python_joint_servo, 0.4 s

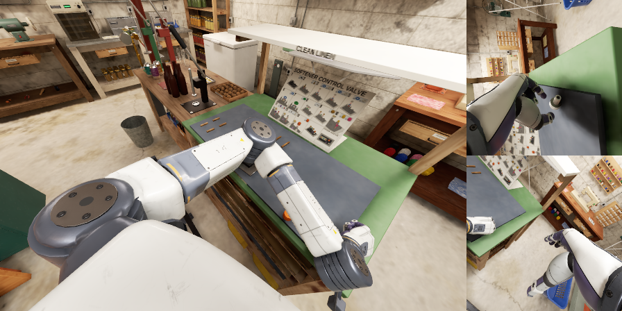R joints 72 111 -22 139 -68 86 -141, 289 -346 1195, 0 0 -100, 100 0 0, 96, tips 15 -12 123, 21 106 124, 4 106 125, -13 107 122, -28 104 102. L joints 79 -2 -110 112 18 -90 47, 438 -117 890, 62 34 -71, -48 88 0, 20, tips 15 -23 124, 15 -72 126, 6 -44 74, -10 -40 66, -21 -39 59. Torso joints 691. Base. Head 37 47. Camera 114 48 1402, 54 41 -73, 60 -80 0
right.servo_j([1.257, 1.933, -0.393, 2.433, -1.191, 1.505, -2.468])
right.gripper.move(0.096)
right.move_thumb(0.015, -0.012, 0.123)
right.move_index(0.021, 0.106, 0.124)
right.move_middle(0.004, 0.106, 0.125)
right.move_ring(-0.013, 0.107, 0.122)
right.move_little(-0.028, 0.104, 0.102)
left.servo_j([1.375, -0.027, -1.913, 1.950, 0.308, -1.569, 0.820])
left.gripper.move(0.020)
left.move_thumb(0.015, -0.023, 0.124)
left.move_index(0.015, -0.072, 0.126)
left.move_middle(0.006, -0.044, 0.074)
left.move_ring(-0.010, -0.040, 0.066)
left.move_little(-0.021, -0.039, 0.059)
torso.move(0.691)
base.move(0.000, 0.000, 0.000)
head.move(0.646, 0.820)

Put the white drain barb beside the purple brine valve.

right.servo_j([1.254, 1.930, -0.386, 2.432, -1.191, 1.508, -2.466])
left.servo_j([1.317, -0.019, -1.928, 1.920, 0.248, -1.554, 0.807])
left.gripper.move(0.022)
left.move_thumb(0.015, -0.022, 0.124)
left.move_index(0.015, -0.073, 0.126)
left.move_middle(0.006, -0.044, 0.073)
left.move_ring(-0.010, -0.040, 0.065)
head.move(0.645, 0.820)
